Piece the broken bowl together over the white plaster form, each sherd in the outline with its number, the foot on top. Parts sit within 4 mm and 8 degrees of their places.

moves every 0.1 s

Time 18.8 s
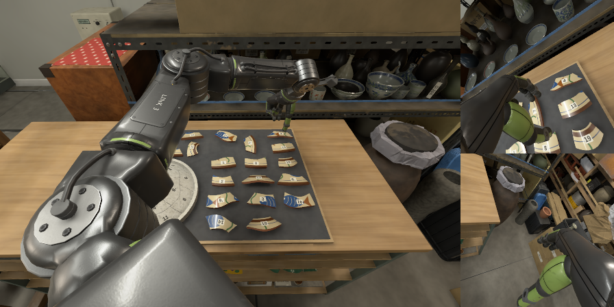C545 R619555216500600499572500569096t515488623i521606624m504606625r487607622l472604602e598543132 L549608389500600490518490402058t515490624i524416625m506417625r490460566l478461560e481544346 E546546

L523538511510505500500e527518495
L515528507509504500500
L508519504506503500500
L503509502
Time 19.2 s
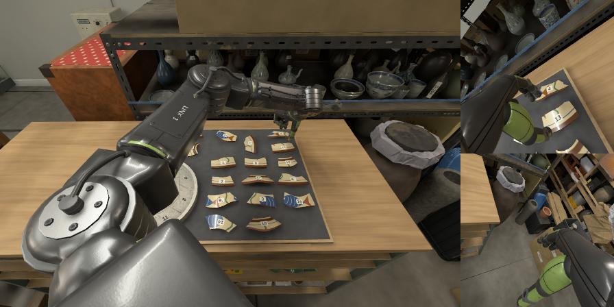C545 R619555216500600499572500569096t515488623i521606624m504606625r487607622l472604602e597543133 L557621393498600502511502401058t515490624i524416625m506417625r490460566l478461560e489551344 E546546

hold
L499499500501500499500
hold
hold
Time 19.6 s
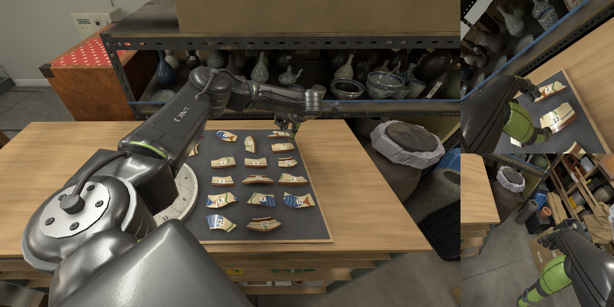C545 R619555216500600499572500569096t515488623i521606624m504606625r487607622l472604602e598543133 L557622393499600503511503401058t515490624i524416625m506417625r490460566l478461560e489551344 E546546

hold
hold
L498499500
L497499501
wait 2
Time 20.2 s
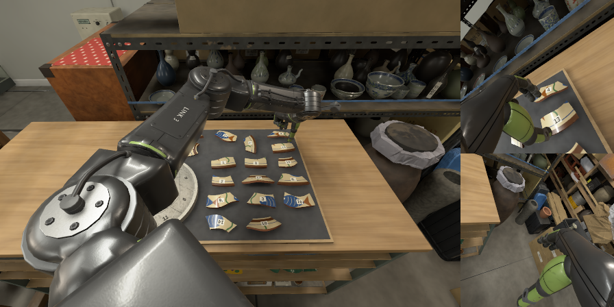C545 R619555216500600499572500569096t515488623i521606624m504606625r487607622l472604602e598543133 L557622393499600503511503401058t515490624i524416625m506417625r490460566l478461560e489551344 E546546

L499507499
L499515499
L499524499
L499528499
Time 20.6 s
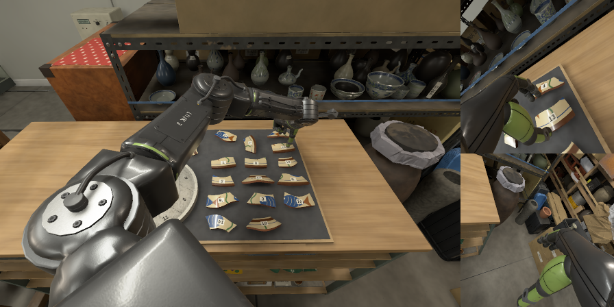C545 R619555216500600499572500569096t515488623i521606624m504606625r487607622l472604602e598543133 L557630393499600503511503401058t515490624i524417625m506417625r490460566l478461560e490555344 E546546

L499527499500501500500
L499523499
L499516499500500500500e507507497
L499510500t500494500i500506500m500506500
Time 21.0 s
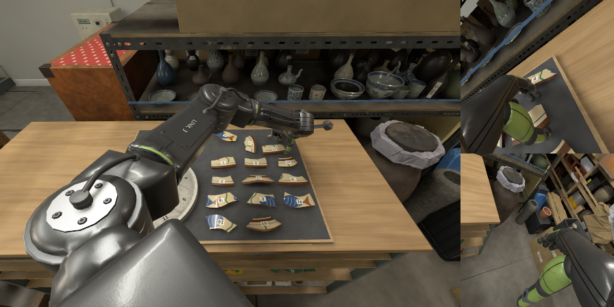C545 R619555216500600499572500569096t515488623i521606624m504606625r487607622l472604602e598543133 L557639392499600503510503401058t515489624i524417625m506417625r490460566l478461560e492560342 E546546

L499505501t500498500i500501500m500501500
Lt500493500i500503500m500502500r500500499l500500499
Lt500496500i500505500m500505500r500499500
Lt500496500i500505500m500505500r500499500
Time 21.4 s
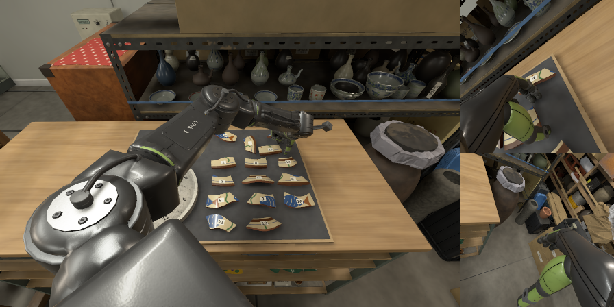C545 R619555216500600499572500569096t515488623i521606624m504606625r487607622l472604602e598543133 L557639393499600502510503401049t515486625i524422625m506422625r490460566l478461559e493561342 E546546

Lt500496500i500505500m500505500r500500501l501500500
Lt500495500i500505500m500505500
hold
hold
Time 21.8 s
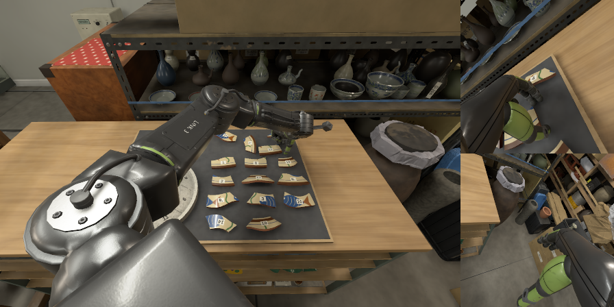C545 R620555216500600499572500569096t515488623i521606624m504606625r487607622l472604602e598543133 L557639393499600502510502401042t514485625i524428625m506428625r490460567l479461559e493561342 E546546

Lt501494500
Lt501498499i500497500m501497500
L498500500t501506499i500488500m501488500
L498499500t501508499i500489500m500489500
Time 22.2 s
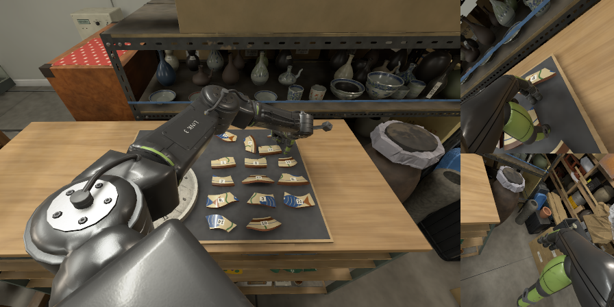C545 R619555216500600499572500569096t515488623i521606624m504606625r487607622l472604602e598543133 L557639393499600502511502401050t515486624i524421625m507421625r490460567l479461559e493561342 E546546

L499498500t500508500
L499497500
L499494499t500500501
L499491499t500498500
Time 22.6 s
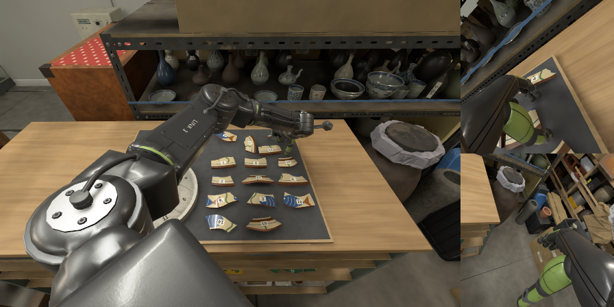C545 R619555216500600499572500569096t515488623i521606624m504606625r487607622l472604602e598543133 L557638392499600503511503401060t515492624i524417625m506417625r490460567l479461559e493560342 E546546

L497485499
L494478499
L490473499
L486470498
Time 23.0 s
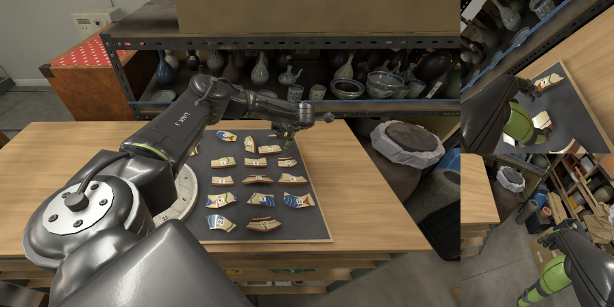C545 R619555216500600499572500569096t515488623i521606624m504606625r487607622l472604602e598543133 L554629392499600503511503401058t515490624i524417625m506417625r490460567l479461559e488556344 E546546

L485473498e482482505
L486479498
L491488498
L496495499
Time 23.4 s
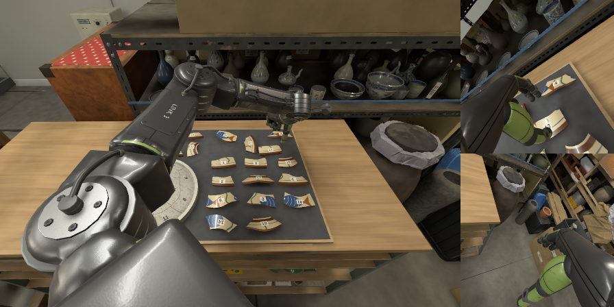C545 R619555216500600499572500569096t515488623i521606624m504606625r487607622l472604602e598543132 L550622391499600503511503401058t515490624i524417625m506417625r490460567l479461559e482550346 E546546

hold
hold
L498500500
L495506499500501500500
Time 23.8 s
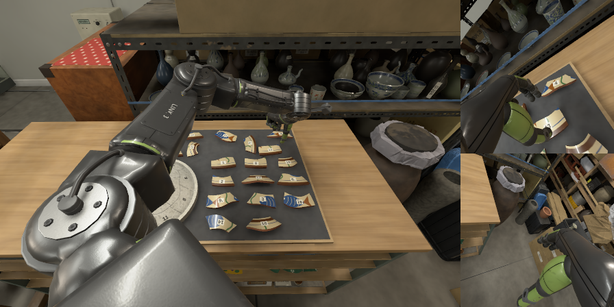C545 R619555216500600499572500569096t515488623i521606624m504606625r487607622l472604602e597543132 L550622391499600503510503401058t515490624i524417625m506417625r490460567l479461559e481550346 E546546

L492513497
L490516496500501500500
L490517497
L490517497500501500500
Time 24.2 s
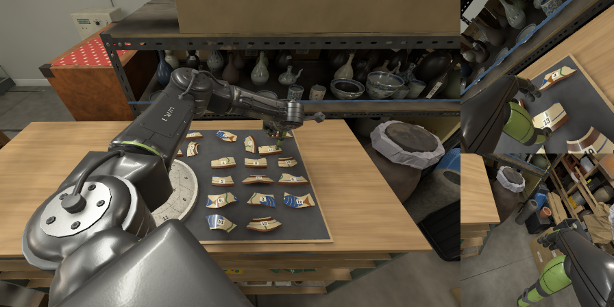C545 R619555216500600499572500569096t515488623i521606624m504606625r487607622l472604602e598543132 L546629390499600502509503400058t515490624i524417625m506417625r490460567l479461559e479553346 E546546

L491517497
L492518497500501500500
L493520498
L495517499e501505499
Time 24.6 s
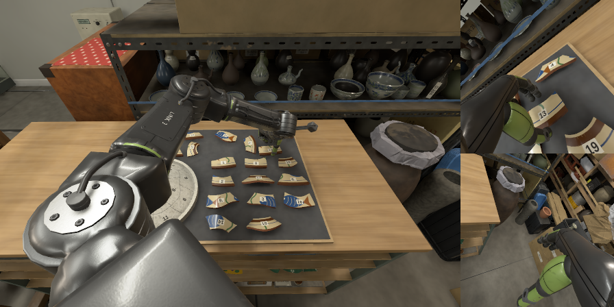C545 R619555216500600499572500569096t515488623i521606624m504606625r487607622l472604602e598543132 L543638389498600502508502400058t515490624i524417625m506417625r490460567l479461559e477557347 E546546

L498511500t500494500i500506500m500506500
L500504499t500498500i500501500m500501500
L499502499t500493500i500503500m500503500r500500498l500500499
Lt500495500i500505500m500505500r500500499l500500501
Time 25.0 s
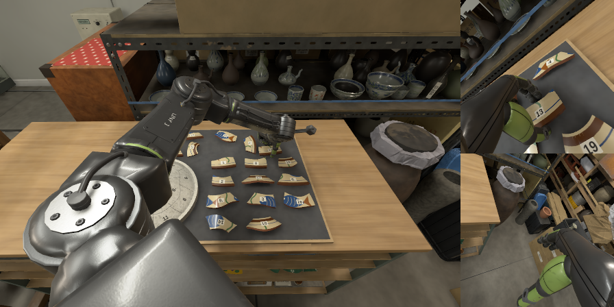C545 R619555216500600499572500569096t515488623i521606624m504606625r487607622l472604602e597543132 L543640389499600502508502400052t515487624i524420625m506420625r490460566l479461559e478558346 E546546

Li500505500m500505500l500500501
Li500505500m500505500r500500501l500500501
Lt500495500i500504500m500504500
L499501501501500500500
Lt500499500m501500500
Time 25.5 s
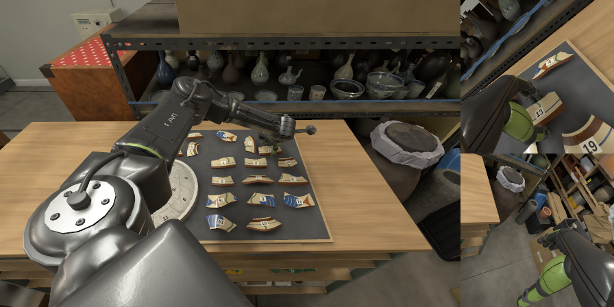C545 R620555216500600499572500569096t515488623i521606624m504606625r487607622l472604602e598543133 L543640389499600502508502400045t514486624i524427625m506426625r490460566l479461560e478558347 E546546

Lt501495500m500501500r500500499l500500499
Lt502490499i500503499m500503499r500500497l500500497
L498497500t502486498i499505499m500506498l501500497
L498493500r500500497
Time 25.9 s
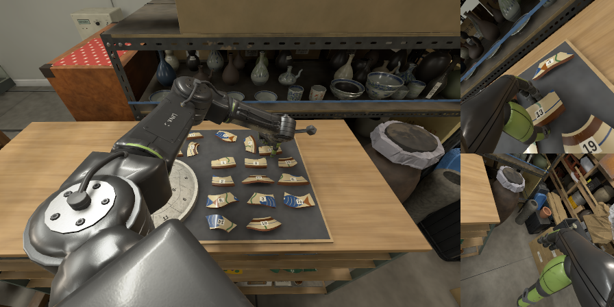C545 R620555216500600499572500569096t515488623i521606624m504606625r487607622l472604602e598543133 L543640389499600502508502400043t515485624i524427625m506427625r490460564l479461558e478558347 E546546

L499485501t501487498i499506499m500506498r500500497l501499497
L498479499r500500497
L494473498499503500500r500500497l500500498
L488471495498506500500r500500497l500500498
